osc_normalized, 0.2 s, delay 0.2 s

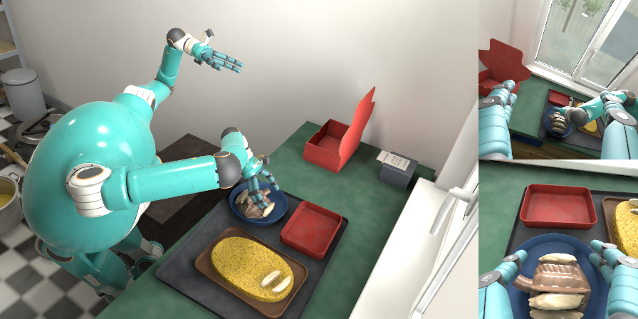R 537 51 82, 60 -36 -71, -42 -90 10, 98, tips 0 -58 146, 12 57 147, -12 57 147. L 363 322 410, 85 -49 -18, -42 -84 34, 126, tips 0 75 145, 12 -74 147, -12 -74 147. Base. Camera 439 -921 986, -1 79 -62, 100 6 6

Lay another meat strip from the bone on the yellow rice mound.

[0.001, -0.002, -0.007, 0.000, 0.000, 0.000, -0.56, 0.000, 0.000, 0.000, 0.000, 0.000, 0.000, 0.000, 0.000, 0.000, 0.000, 0.000, 0.000, 0.000, 0.000, 0.000, -1.00, 0.000, 0.000, 0.000, 0.000, 0.000, 0.000, 0.000, 0.000, 0.000, 0.000, 0.000, 0.000]
